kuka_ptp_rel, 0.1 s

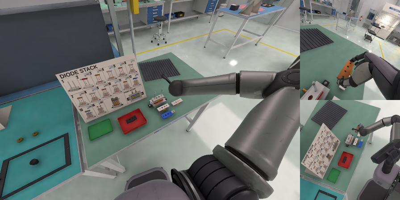R joints 143 57 20 123 54 71 -25, 497 -307 128, 46 9 -88, 19 -98 0, 40, tips 14 6 105, 13 79 106, 6 38 53, -9 36 47. Torso joints 736. Base. Head -18 52. Camera 122 -25 602, 58 -19 -79, -31 -95 0

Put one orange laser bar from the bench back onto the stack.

PTP_REL {A1 -0.91, A2 -2.11, A3 1.97, A4 0.58, A5 1.60, A6 1.12, A7 1.70}
GRIP(25.3)
